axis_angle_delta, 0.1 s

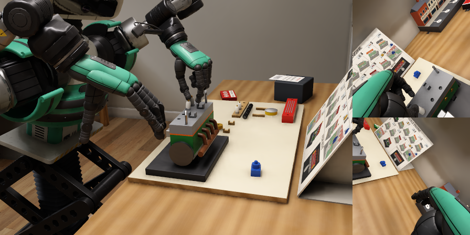R 456 -397 1028, 1 1 -100, 87 50 1, 96, tips 15 -12 123, 21 106 124, 4 106 125, -13 107 122, -28 104 102. L 450 -28 978, 0 0 -100, -94 35 0, 6, tips 14 -33 122, 16 -65 126, 6 -43 74, -10 -40 66, -21 -39 60. Base. Camera 759 -907 1256, -35 87 -34, 93 36 -6

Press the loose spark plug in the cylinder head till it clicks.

right position: 0.3 0.0 -0.1; rotation: 0.12 0.99 0.01 0.1; thumb: 0.0 0.0 0.0
left position: 0.2 0.1 -1.9; rotation: 0.89 0.45 0.10 0.5; gripper: 1.7; thumb: 0.3 1.1 0.4; index: 0.0 0.0 0.0; middle: 0.0 0.0 0.0; ring: 0.0 0.0 0.0; little: 0.0 0.0 -0.1
base: 0.0 0.0 0.0
